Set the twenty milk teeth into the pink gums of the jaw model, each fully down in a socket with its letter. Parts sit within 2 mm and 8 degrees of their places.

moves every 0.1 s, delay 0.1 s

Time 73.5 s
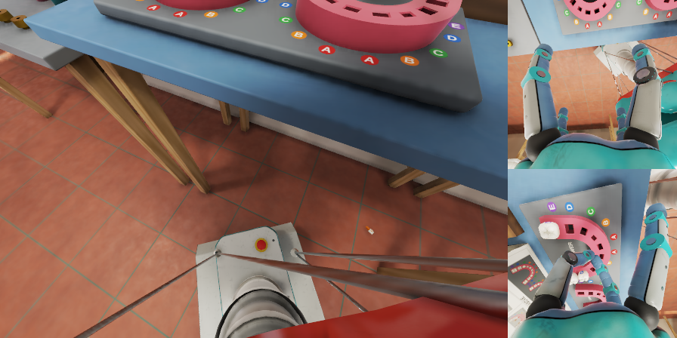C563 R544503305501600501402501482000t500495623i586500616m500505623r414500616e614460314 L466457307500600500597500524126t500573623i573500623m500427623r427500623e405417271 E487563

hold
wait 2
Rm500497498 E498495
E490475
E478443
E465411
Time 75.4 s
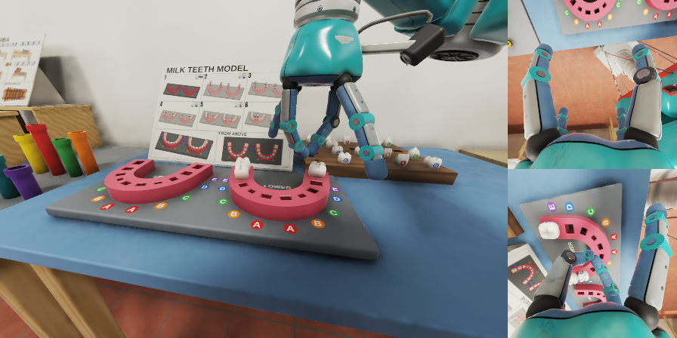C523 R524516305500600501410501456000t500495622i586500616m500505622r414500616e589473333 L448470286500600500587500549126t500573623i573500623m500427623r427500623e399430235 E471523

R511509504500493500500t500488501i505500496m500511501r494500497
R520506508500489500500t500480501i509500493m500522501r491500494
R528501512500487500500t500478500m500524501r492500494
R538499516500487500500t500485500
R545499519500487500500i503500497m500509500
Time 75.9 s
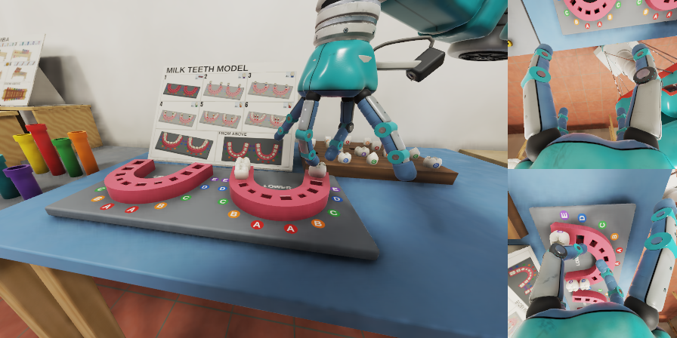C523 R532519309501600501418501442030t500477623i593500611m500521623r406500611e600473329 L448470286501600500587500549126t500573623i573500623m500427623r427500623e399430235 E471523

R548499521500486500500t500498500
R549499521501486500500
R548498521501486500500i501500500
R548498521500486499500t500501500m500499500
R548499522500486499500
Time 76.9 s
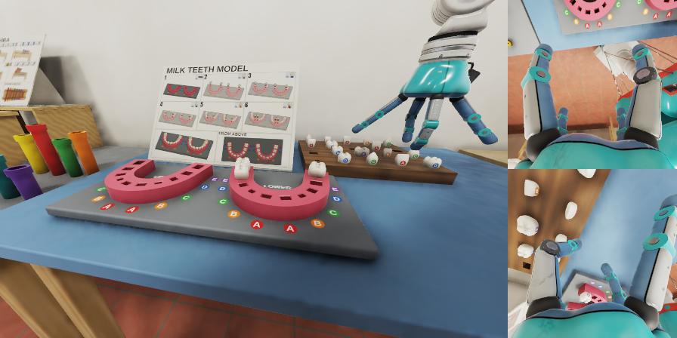C523 R585519333501600500458501409043t500471623i596500609m500529623r404500609e634441287 L448470286500600500587500549126t500573623i573500623m500427623r427500623e399431235 E471523

R542511518500486499500
R535509515501487499500
R525507511501489500500
R516505506500492500500
R507502502
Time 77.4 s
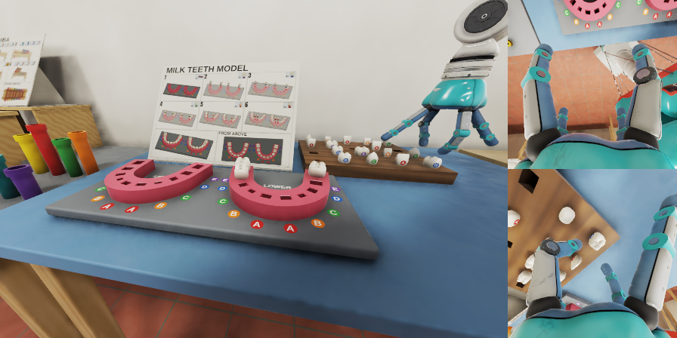C523 R605524343501600500481500402043t500471623i596500609m500529623r404500609e635439285 L448470286500600500587500549126t500573623i573500623m500427623r427500623e399430235 E471523

R502500500
R500499500
hold
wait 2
R499507495t500504500m500495500
R499515493
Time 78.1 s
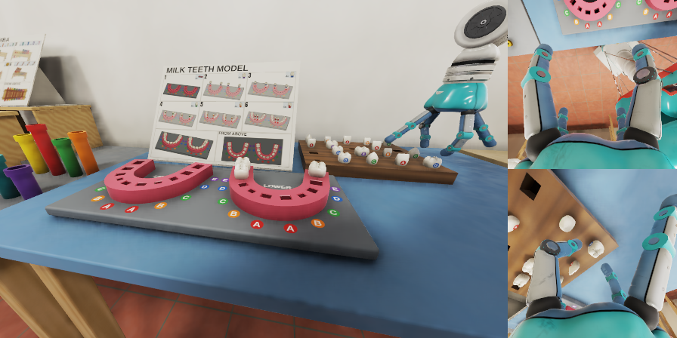C523 R607525344501600500484500401043t500471623i596500609m500529623r404500609e635440285 L448470286500600500587500549126t500573623i573500623m500427623r427500623e399430235 E471523

R500515495t500504500m500495500
R500511498t500504500m500495500
R500507499t500504500m500495500
R501503499t500504500m500495500
Rt500504500m500495500
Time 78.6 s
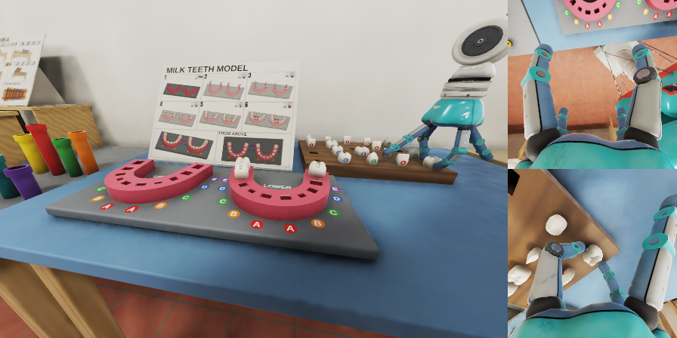C523 R607532342501600500484500401031t500477623i596500609m500522623r404500609e635441287 L448470286500600500587500549126t500573623i573500623m500427623r427500623e399430235 E471523

R500499500t500504500m500495500
Rt500504500m500495500
Rt500504500m500495500
Rt500501500m500497499
R500498499t500504498i499500501m500491496r501500501
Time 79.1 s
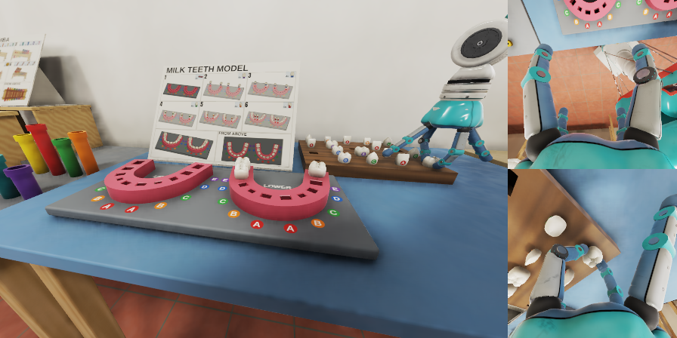C523 R607533342501600500484500401020t500482623i596500609m500517624r404500609e635441287 L448470286500600500587500549126t500573623i573500623m500427623r427500623e399430235 E471523

R500495499t500508495i496500503m500486492r504500503
R500491499t500510495i493500505m500485492r507500505
R501486499t500511495
R500482499500499500500i495500504r505500504
R496479498500495500500i494500504r506500504
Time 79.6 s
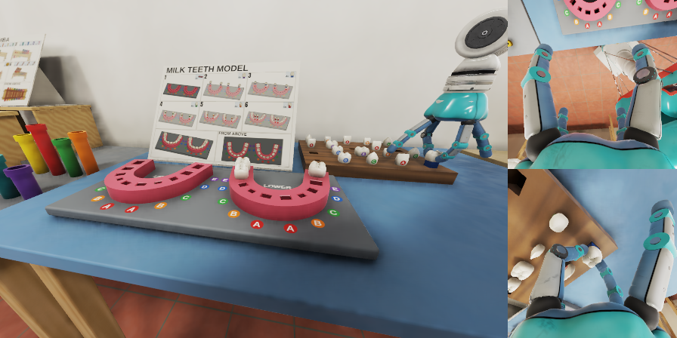C523 R607529341501600500484500401018t500483623i590500614m500515623r411500614e635440285 L448470286500600500587500549126t500573623i573500623m500427623r427500623e399430235 E471523

R492478497500490500500
R485479494500486500500i494500504r506500504
R479482492500483500500i494500503r506500503
R471485489500482500500i494500503r506500503
R464488487500482500500i494500503r506500503
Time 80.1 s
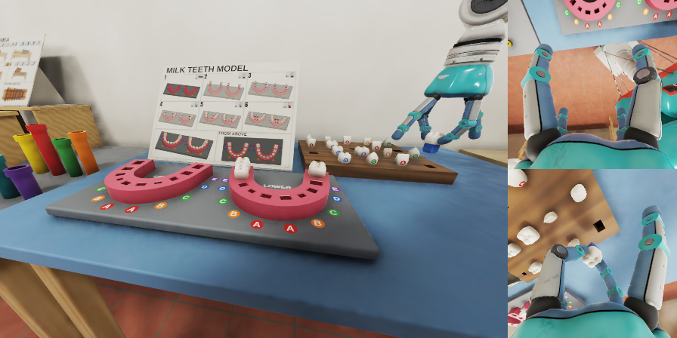C523 R599518339501600500508500400018t500483623i582500619m500515623r418500619e635437282 L448470286500600500587500549126t500573623i573500623m500427623r427500623e399430235 E471523

R462491486500482500500i495500503r505500503
R462494486500482500500
R463497487500483500500
R462499487500483500500
R462499486500482500500
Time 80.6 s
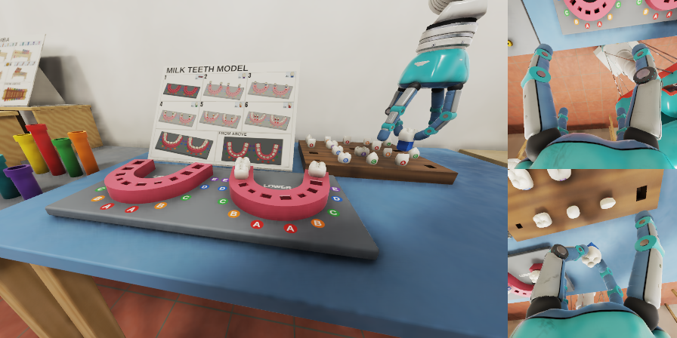C523 R578515331501600501542500409018t500483623i576500622m500515623r424500622e634442289 L448470286500600500587500549126t500573623i573500623m500427623r427500623e399430235 E471523

R462498486500482501500
R463498486500483501500
R462499486500483500500
R462499486499482500500e476528538
R462499487500482500500e472524536
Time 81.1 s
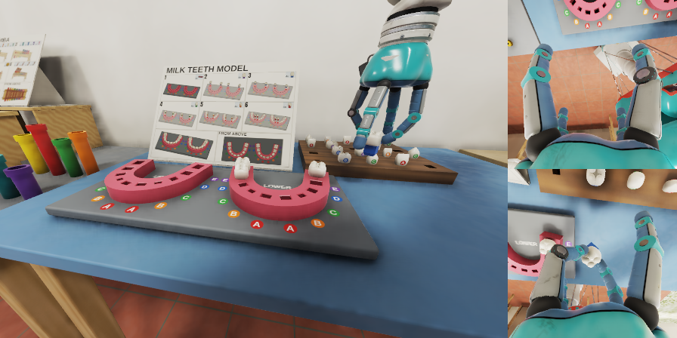C523 R556515324501600501570500428018t500483623i576500622m500515623r425500622e628457307 L448470286500600500587500549126t500573623i573500623m500427623r427500623e399430235 E471523

R462499486500482500500
R463499486500483500500
R467499488500483501500
R473500490500483501500
R482500492500486500500
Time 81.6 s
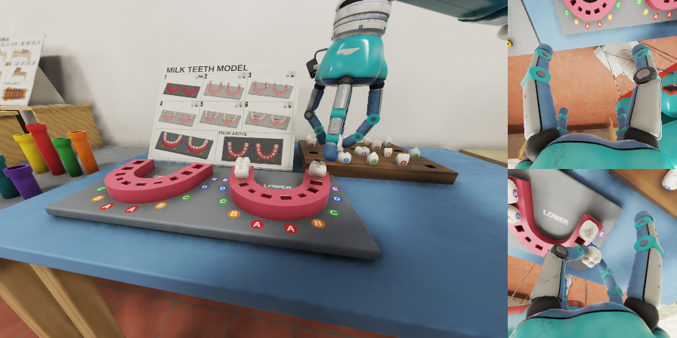C523 R536515317500600501591500459018t500483623i576500622m500515623r425500622e607470326 L448470286500600500587500549126t500573623i573500623m500427623r427500623e399430235 E471523

R488500495500490500500
R494500498500495500500
R499499499
hold
hold
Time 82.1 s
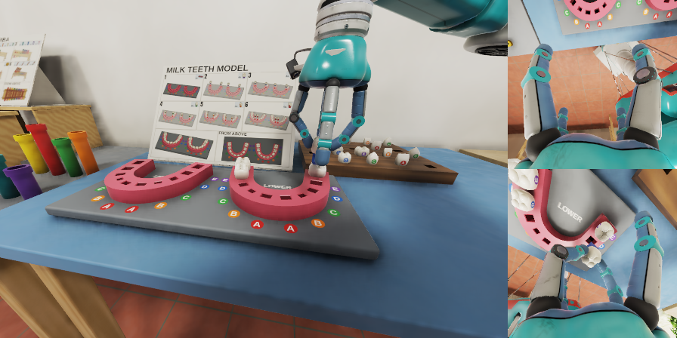C523 R532516316500600501595500468018t500483623i576500622m500515623r425500622e602472328 L448470286500600500587500549126t500573623i573500623m500427623r427500623e399430235 E471523

hold
R501506497499500501500
R502514494499499501500
R502516496
R501514498
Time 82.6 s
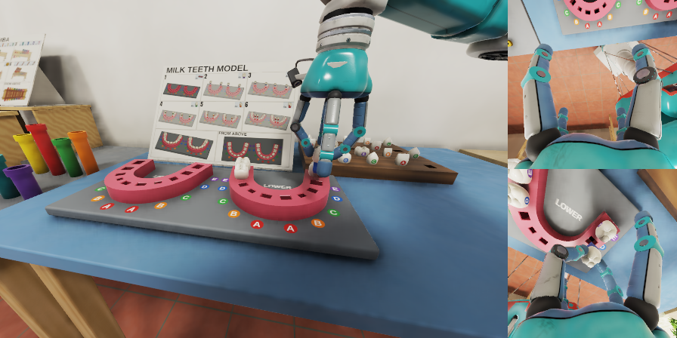C523 R533520314499600500595501468018t500483623i576500622m500515623r425500622e603473328 L448470286500600500587500549126t500573623i573500623m500427623r427500623e399430235 E471523

R501512499
R500511499
R500510499
R501509499
R501507500
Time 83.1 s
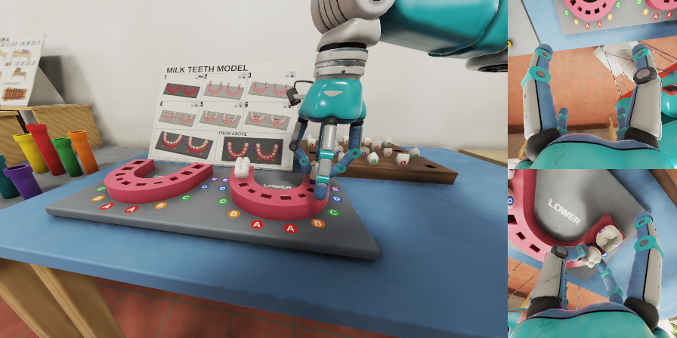C523 R533527314499600500595501468018t500483623i576500622m500515623r425500622e604478328 L448470286500600500587500549126t500573623i573500623m500427623r427500623e399430235 E471523

R501505499
R501502499
hold
Rm500487494r500500499
hold
Rt500508496m500490496
Rt500503499m500497499r499500500
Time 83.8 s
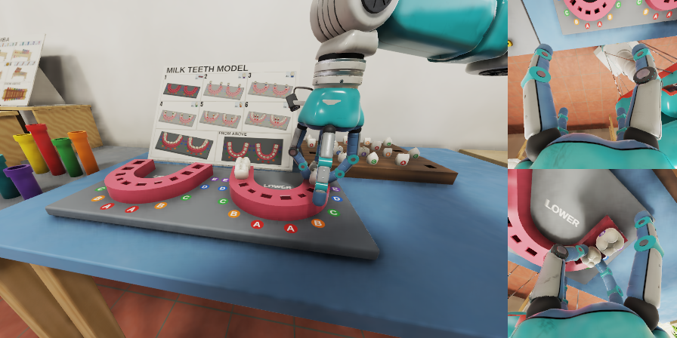C523 R533529314499600500595501468018t500483623i576500622m500515623r425500622e604479327 L448470286500600500587500549126t500573623i573500623m500427623r427500623e399430235 E471523

R501499499t500499500m500501500r500500501
Rt500498500m500502500r500500501
Rt500497500m500503500
R500497499t500496500m500504500
R500493499t500492500i510500494m500509500r490500494
R500486499t500494500i514500491r489500494
R501481500500501500500t500497500i515500490r484500490
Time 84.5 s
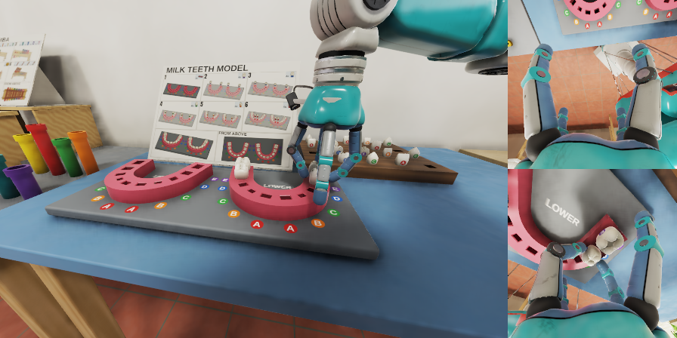C523 R533528314499600500595501468029t500477623i577500621m500519623r423500622e604478328 L448470286500600500587500549126t500573623i573500623m500427623r427500623e399430235 E471523

R505482503500505500500i513500491m500504500r487500491
R509486507500509500500r491500493
R515492513500513500500i506500496
R522497519500516500500r497500497
R529499525500516500500
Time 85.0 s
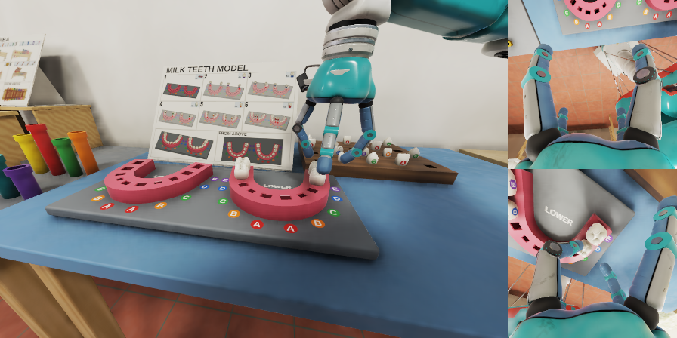C523 R538521319499600500589501454039t500474623i596500609m500526623r405500610e612471323 L448470286500600500587500549126t500573623i573500623m500427623r427500623e399430235 E471523

R535499530500516500500
R538498533500516500500
R538498533500516499500r498500498
R537499533500516499500r498500498
R537499533500516500500
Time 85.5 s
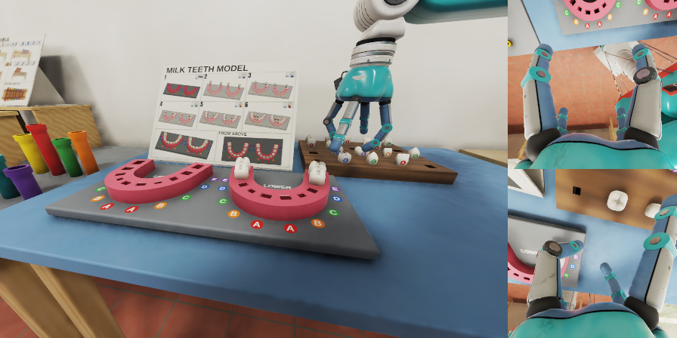C523 R557521336500600500570500429039t500474623i596500609m500526623r407500612e626463311 L448470286500600500587500549126t500573623i573500623m500427623r427500623e399430235 E471523

R538499533501516500500r498500498
R538499532501516500500r498500498
R537499532500516500500r496500496
R537499533500516499500
R538499533500517499500
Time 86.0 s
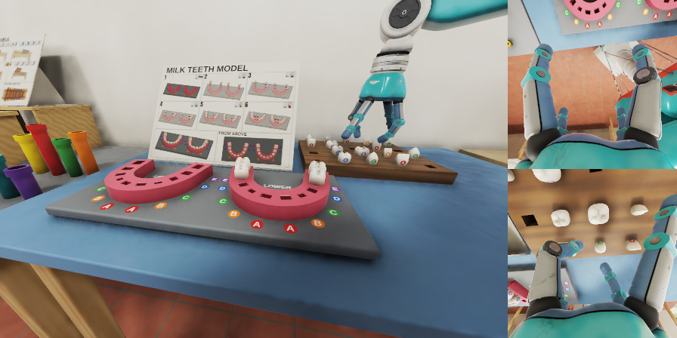C523 R578521355500600500545500411039t500474623i596500609m500526623r408500613e630459305 L448470286500600500587500549126t500573623i573500623m500427623r427500623e399430235 E471523

R538499532500516500500
R537499532501516500500e497503505
R537499533501516499500e495504507
R537501533501516499500e493511511
R537505532500516500500e491515513
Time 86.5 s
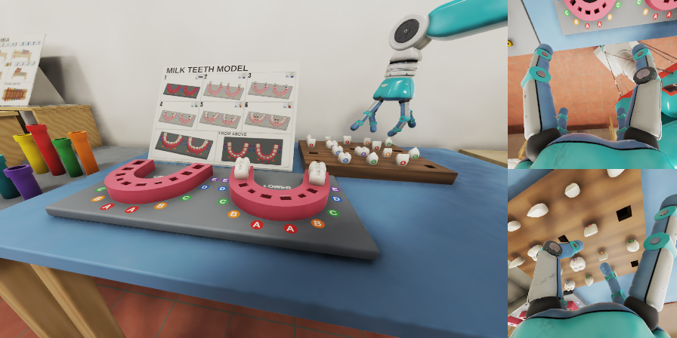C523 R597521372500600500518500402039t500474623i596500609m500526623r408500612e629461307 L448470286500600500587500549126t500573623i573500623m500427623r427500623e399430235 E471523

R534507528500516500500
R528507524501516499500
R519507517501513499500
R511505510500509500500
R506502504500505499500
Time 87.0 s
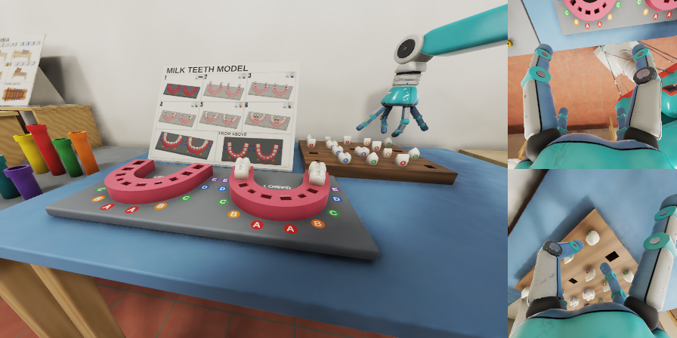C523 R613525386501600500489500401039t500474623i596500609m500526623r408500612e623468315 L448470286500600500587500549126t500573623i573500623m500427623r427500623e399430235 E471523

hold
hold
hold
hold
R502506500t500505500m500496500
